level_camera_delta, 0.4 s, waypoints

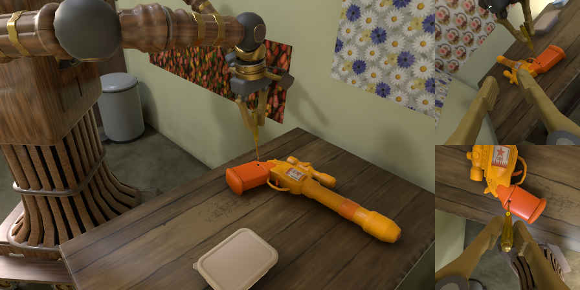R 86 357 630, 13 99 0, -76 10 -65, 12. L 99 317 816, 29 24 -92, -90 41 -18, 28. Camera 521, 0 55 83, 100 1 0

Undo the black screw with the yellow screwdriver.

R500509498500500500488 L500500500
